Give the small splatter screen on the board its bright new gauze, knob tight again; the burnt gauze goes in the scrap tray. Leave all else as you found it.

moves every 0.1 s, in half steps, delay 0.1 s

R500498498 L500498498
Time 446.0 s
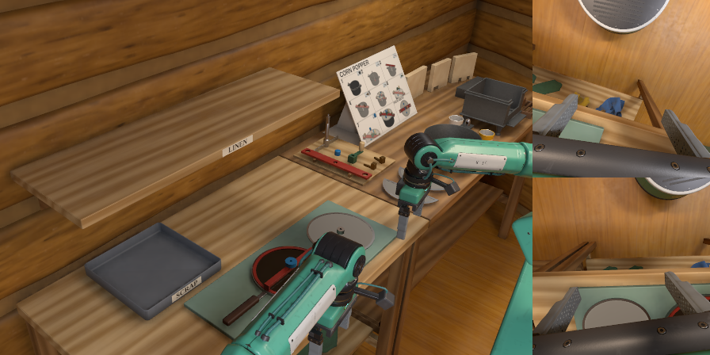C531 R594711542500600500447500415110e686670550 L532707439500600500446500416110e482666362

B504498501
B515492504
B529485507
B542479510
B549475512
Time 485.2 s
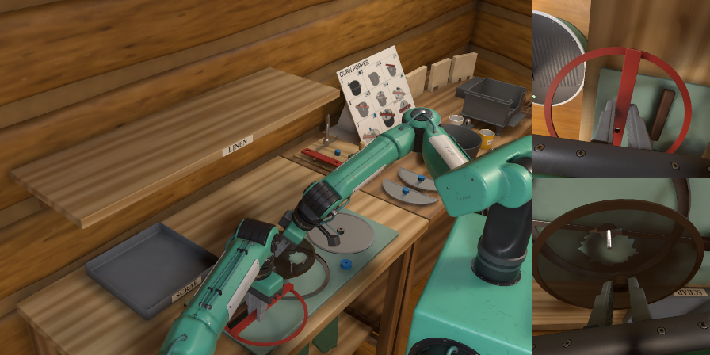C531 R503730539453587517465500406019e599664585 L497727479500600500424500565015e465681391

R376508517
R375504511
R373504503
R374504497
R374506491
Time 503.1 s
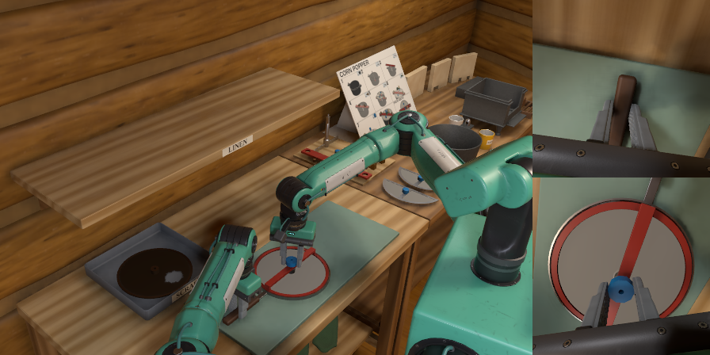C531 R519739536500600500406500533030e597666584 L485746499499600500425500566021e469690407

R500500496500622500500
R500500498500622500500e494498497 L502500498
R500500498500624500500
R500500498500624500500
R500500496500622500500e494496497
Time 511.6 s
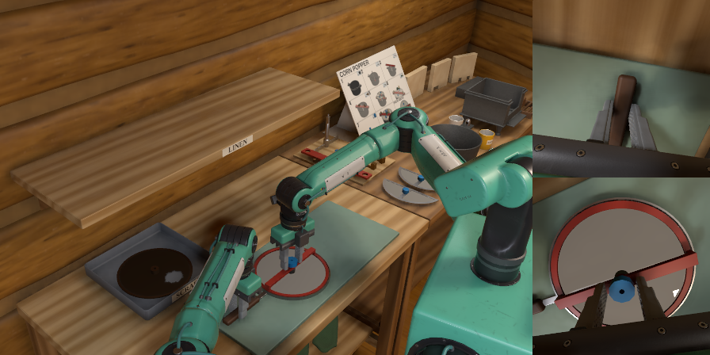C531 R519739536500600499570500572039e597663584 L485746499499600500425500566021e469690407

R502498500500380502500e498506500
R502498498500378502500
R502498498500378500500
R500500498502378500500e494508499
R500498498500378500500
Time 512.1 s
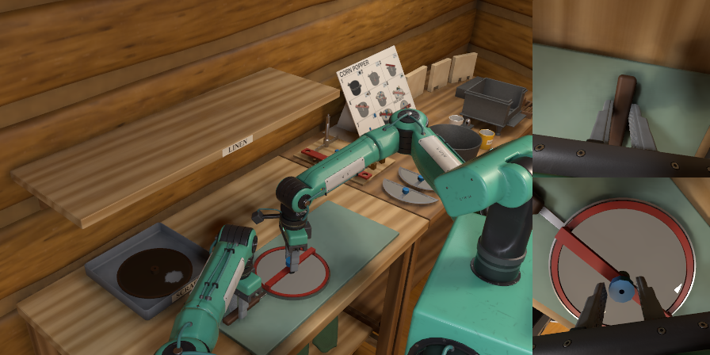C531 R519739536501600499468501595039e597664584 L485746499499600500425500566021e469690407

R500498498500378500500e496504500
R500498498500380500500
R500498498500380500500
R502498498500378500500e498504500
R502498498500378500500
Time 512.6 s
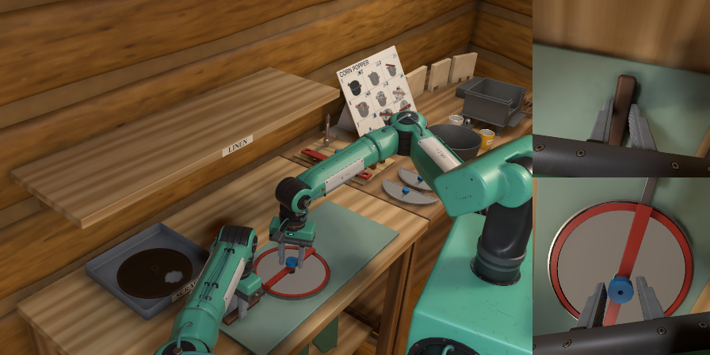C531 R519739536501600500401501514039e597666584 L485746499499600500425500566021e469690407

R500498498500378500500
R500500498500380500500e498502500
R500498498500380500500
R500496498500378500500
R502498498500378500500
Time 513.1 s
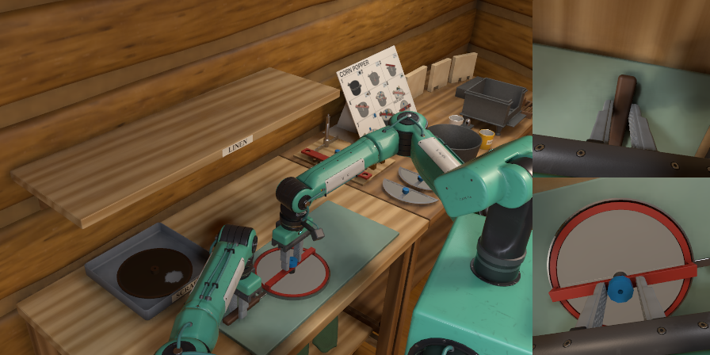C531 R519739536500600500442500418039e597666584 L485746499499600500425500566021e469690407

R502500498500378500500e498502500
R500498498500386500500
R498498498500420500500
R500498498500468500478
R502498498500536500500
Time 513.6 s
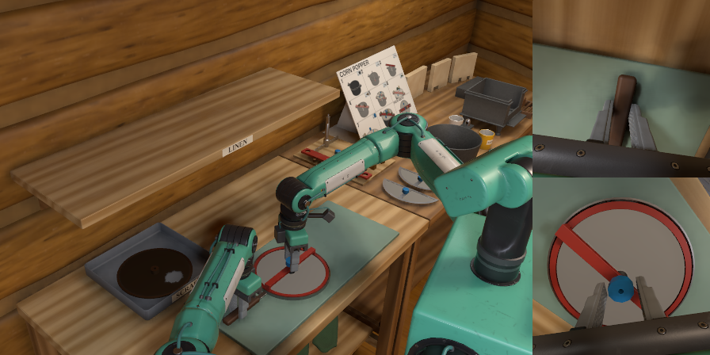C531 R519739536500600500529500404039e597667585 L485746499499600500425500566021e469690407

R502498498502592500500e494494497
R502498498502618500500
R500498498500622500500
R500498498500622500500e494496497
R500498498500622500500
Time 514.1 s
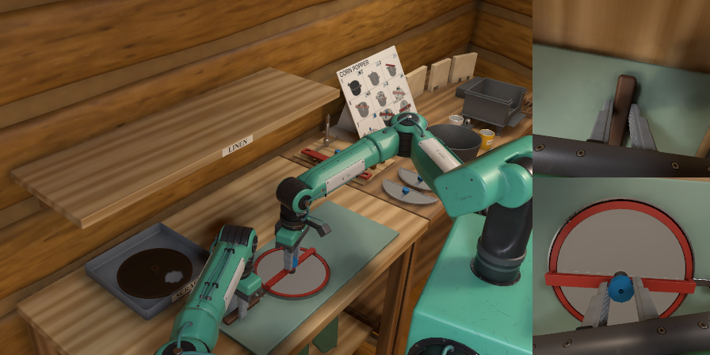C531 R519739536500600500446500416029e597667585 L485746499499600500425500566021e469690407

R500498496500624500500
R500498496500624500500e494496497
R500498496500622500500
R500498496500622500500
R500498496500622500500e494496497
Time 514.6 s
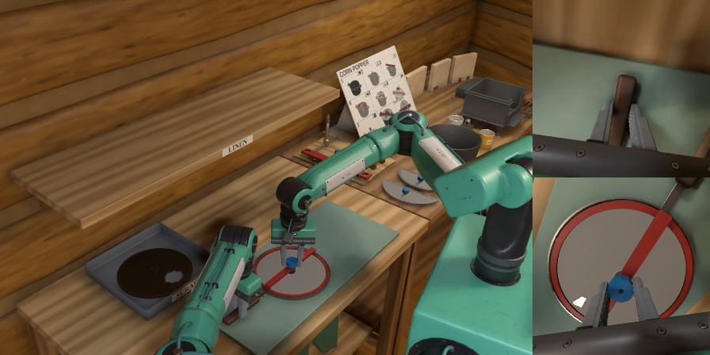C531 R520739536500600500401500511029e597666584 L485746499499600500425500566021e469690407

R498498496500624500500
R498498496500624500500
R498498496500624500500e492498497
R498498496500622500500
R498498496500622500500e494494497
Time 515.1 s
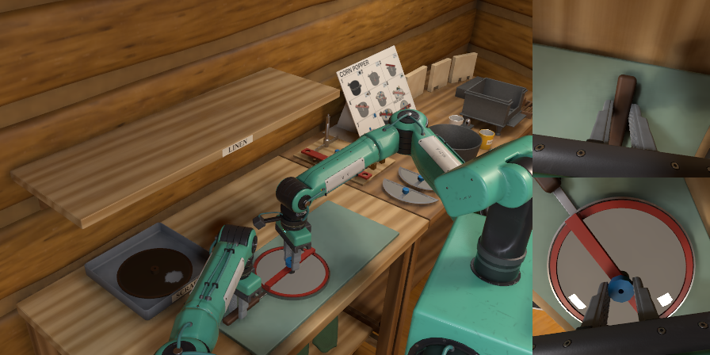C531 R520739536500600500467500594029e597665584 L485746498499600500425500566021e469690407

R500498496500622500500
R500498496500622500500e496494498
R500498498500624500500
R500498498500624500500
R500498498500622500500e496492498
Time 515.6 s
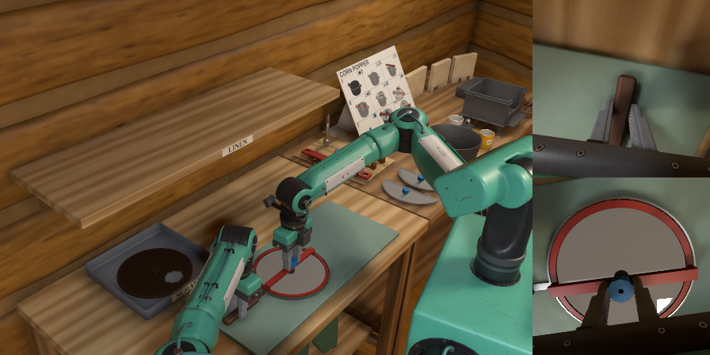C531 R519739536500600500570500571029e597663584 L485746498499600500425500566021e469690407

R500498498500622500500
R500498498500624500500
R500498498500624500500e494494497
R500498498500622500500
R500498498500614500500
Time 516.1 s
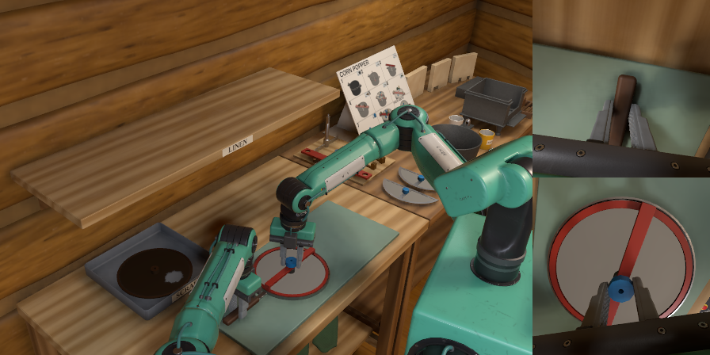C531 R519739536500600500595500469029e597662584 L485746499499600500425500566021e469690407

R502498498500574500500
hold
R502498498500506500500
hold
hold
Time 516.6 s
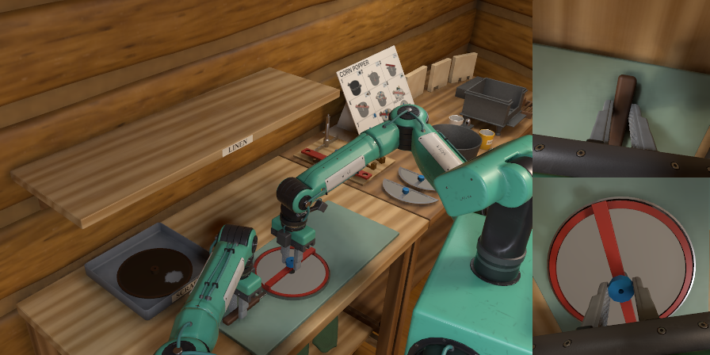C531 R519739536499600500572500431029e597661584 L485746499499600500425500566021e469690407

R500498498500450500510e494498497
R500498498500402500500
R500498498500380500500
R502498498500378500500
R502498498502378500500e496506500
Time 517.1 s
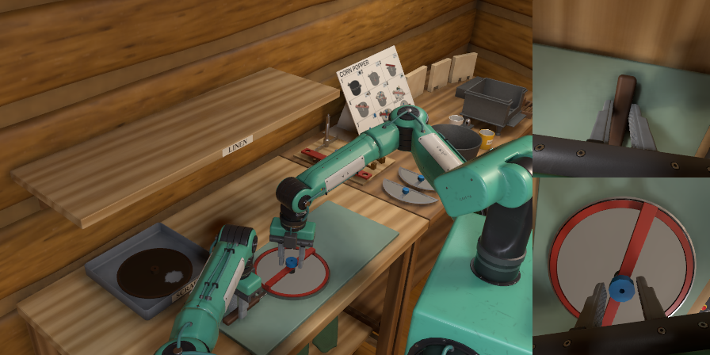C531 R519739536500600499600500491039e597662584 L485746499499600500425500566021e469690407

R500498498500378502500
R500496498500378500500
R502498498500380500500e496506500
R500498498500380500500
R500498498500378500500e496504500
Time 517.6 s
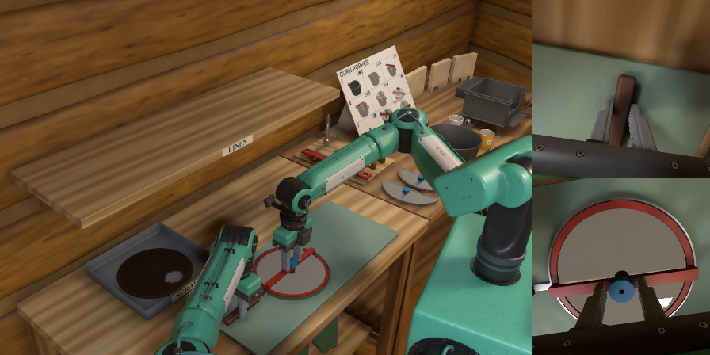C531 R519739536500600499553500585039e597663584 L485746499499600500425500566021e469690407

R502500498500378502500
R502498498500378502500
R502498498500378500500e496506500
R500498498500380500500
R500498498500380500500e492504497
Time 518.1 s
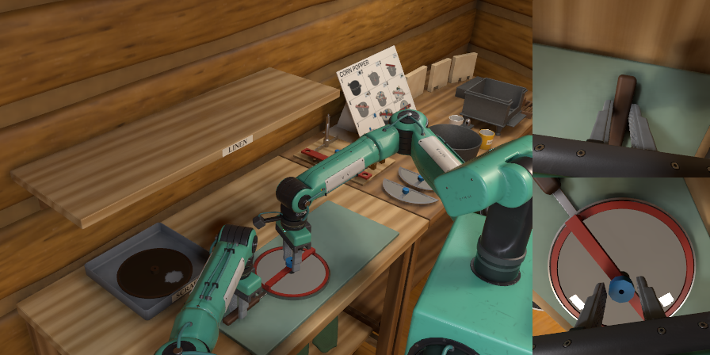C531 R519739536500600500448501585039e597665584 L485746499499600500425500566021e469690407

R500498498500378500500
R500498498500378500500e496502500
R500498498500378500500
R500498498500378500500
R502498498500380500500e498504500
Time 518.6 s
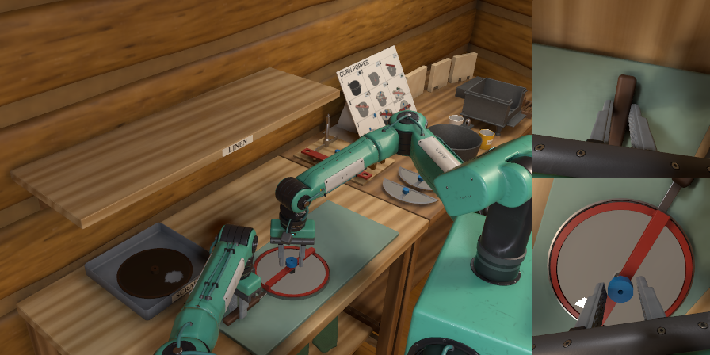C531 R519739536501600500400501492039e597666584 L485746499499600500425500566021e469690407

R502498498500380500500
R500498498500378500500
R500500498500378500500e498502500
R500498498500378500500
R500496498500378500500
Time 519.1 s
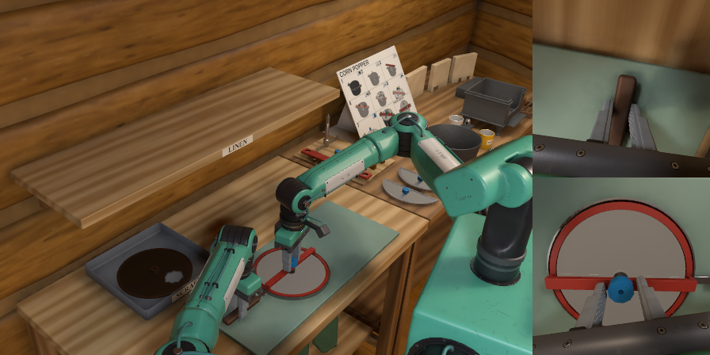C531 R519739536500600500462500408039e597667584 L485746499499600500425500566021e469690407

R500498498500386500500
R500498498500422500500
R502498498500468500477
R502498498500534500500e496492498
R502500498500590500500
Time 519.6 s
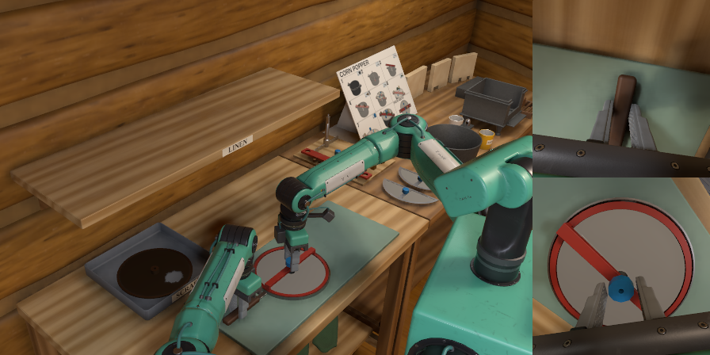C531 R519739536500600500526500403030e597668585 L485746499499600500425500566021e469690407

R500500498500618500500
R500500498500624500500e494496497
R500500496500624500500
R500500496500624500500
R500500496500622500500
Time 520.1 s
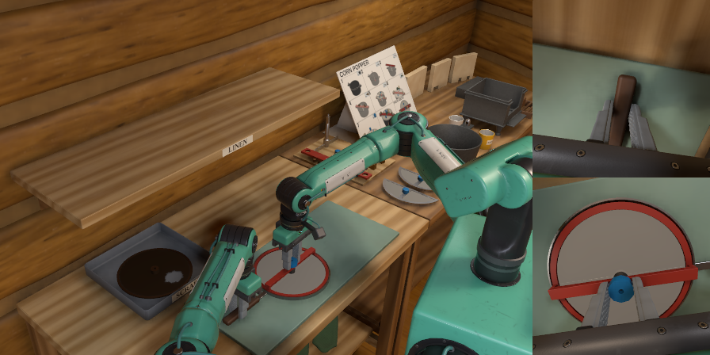C531 R519739536500600500429500430029e597666584 L485746499499600500425500566021e469690407

R500500496500622500500e494494497
R500500496500622500500
R500500496500622498500
R500500496500624498500
R500500496500624500500e494496497
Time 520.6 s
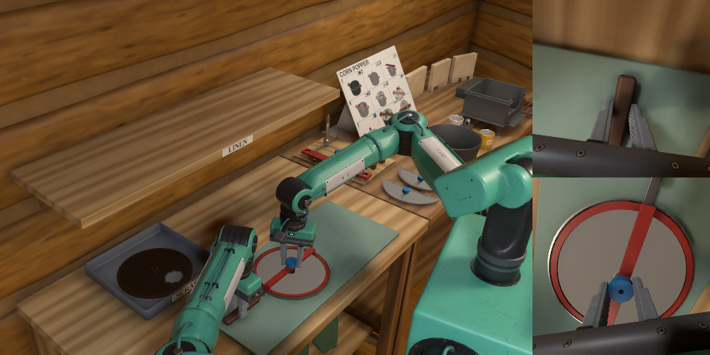C531 R519739536500600500406500533029e597666584 L485746499499600500425500566021e469690407

R500500496500622500500
R500500496500622500500
R500500496500624500500e494496497
R500500496500624500500
R500500496500622500500
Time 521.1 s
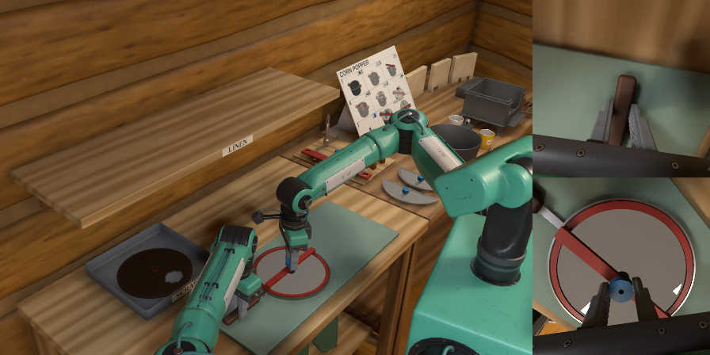C531 R519739536500600500488500599029e597665584 L485746499499600500425500566021e469690407

R500500496500622500500e494496497
R500500496500624500500
R500500496500624500500
R500500496500622500500e494494497
R500500496500622500500
